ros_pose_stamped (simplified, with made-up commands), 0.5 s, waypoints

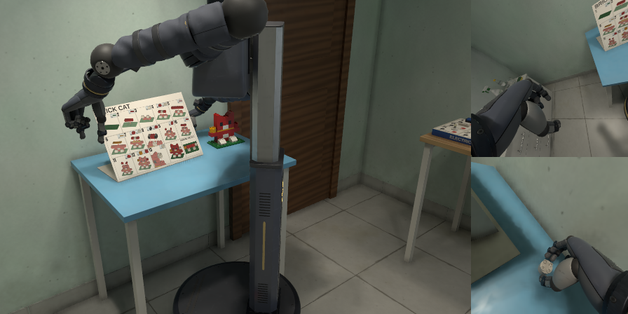R 325 -533 28, 5 19 -98, 97 -24 0, 37, tips 15 20 125, 24 72 126, 6 73 125, -10 41 66, -21 39 60. L 291 449 374, 0 0 -100, -94 34 0, 31, tips 15 -15 124, 15 -78 125, 6 -43 74, -10 -40 66, -21 -40 59. Base. Camera -213 1351 722, 14 -91 -39, -99 -15 -1
right_pose: {position: {x: 0.3255, y: -0.5326, z: 0.0281}, orientation: {x: -0.785, y: -0.612, z: -0.079, w: 0.060}}
right_gripper: {position: 0.0374}
right_thumb: {thumb_x: 0.0147, thumb_y: 0.0200, thumb_z: 0.1246}
right_index: {index_x: 0.0236, index_y: 0.0721, index_z: 0.1257}
right_middle: {middle_x: 0.0061, middle_y: 0.0728, middle_z: 0.1255}
right_ring: {ring_x: -0.0100, ring_y: 0.0405, ring_z: 0.0659}
right_little: {little_x: -0.0212, little_y: 0.0393, little_z: 0.0598}
left_pose: {position: {x: 0.2911, y: 0.4488, z: 0.3736}, orientation: {x: -0.573, y: 0.819, z: -0.001, w: 0.001}}
left_gripper: {position: 0.0307}
left_thumb: {thumb_x: 0.0150, thumb_y: -0.0150, thumb_z: 0.1242}
left_index: {index_x: 0.0151, index_y: -0.0782, index_z: 0.1254}
left_middle: {middle_x: 0.0063, middle_y: -0.0433, middle_z: 0.0741}
left_ring: {ring_x: -0.0098, ring_y: -0.0400, ring_z: 0.0659}
left_little: {little_x: -0.0214, little_y: -0.0396, little_z: 0.0592}
base: {forward: 0.0000, left: 0.0000, turn_left: 0.000}

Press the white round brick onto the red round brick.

right_pose: {position: {x: 0.3254, y: -0.5326, z: 0.0205}, orientation: {x: -0.785, y: -0.612, z: -0.078, w: 0.059}}
right_gripper: {position: 0.0123}
right_thumb: {thumb_x: 0.0148, thumb_y: 0.0249, thumb_z: 0.1247}
right_index: {index_x: 0.0236, index_y: 0.0648, index_z: 0.1258}
right_middle: {middle_x: 0.0061, middle_y: 0.0630, middle_z: 0.1255}
right_ring: {ring_x: -0.0100, ring_y: 0.0406, ring_z: 0.0657}
right_little: {little_x: -0.0218, little_y: 0.0391, little_z: 0.0591}
left_pose: {position: {x: 0.2906, y: 0.4496, z: 0.3735}, orientation: {x: -0.572, y: 0.820, z: -0.004, w: -0.004}}
left_gripper: {position: 0.0302}
left_thumb: {thumb_x: 0.0150, thumb_y: -0.0151, thumb_z: 0.1242}
left_index: {index_x: 0.0152, index_y: -0.0777, index_z: 0.1254}
left_middle: {middle_x: 0.0063, middle_y: -0.0433, middle_z: 0.0742}
left_ring: {ring_x: -0.0099, ring_y: -0.0399, ring_z: 0.0655}
left_little: {little_x: -0.0212, little_y: -0.0396, little_z: 0.0593}
